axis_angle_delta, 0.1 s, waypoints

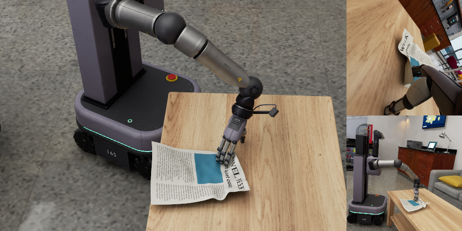R 563 -264 439, -6 3 -100, -3 -100 -3, 81, tips 13 -9 103, 18 103 97, 3 101 101, -10 102 97. Camera 1109 -1379 1699, -42 61 -67, 85 53 -5

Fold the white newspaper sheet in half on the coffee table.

position: 0.0 0.4 -0.2; rotation: -0.98 -0.21 0.02 1.3; thumb: 0.0 -0.1 0.0; index: 0.0 -1.3 0.7; middle: 0.0 -0.3 0.2; ring: 0.0 -1.0 0.5
